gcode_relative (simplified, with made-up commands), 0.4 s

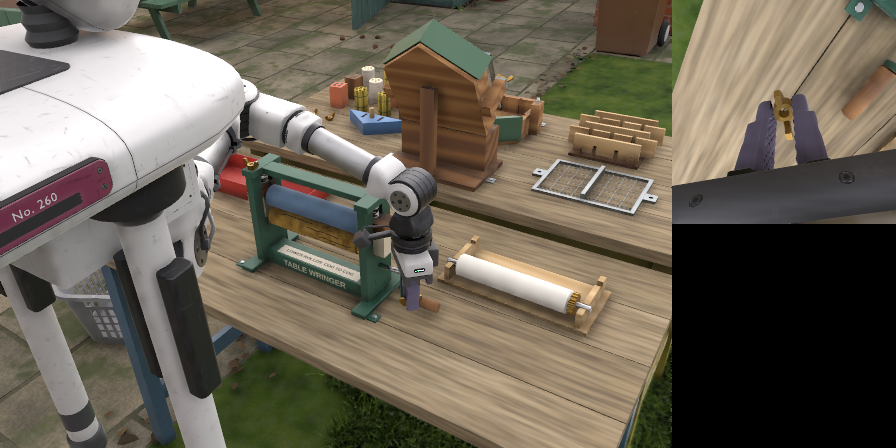R 583 -201 898, 1 1 -100, 74 67 1, 16. Base. Camera -219 -622 1636, 69 49 -53, 55 -83 -6

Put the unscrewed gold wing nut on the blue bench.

G91 G1 X-32.6 Y-29.2 Z-70.7 A-0.5 B0.1 C-0.5 S0.0
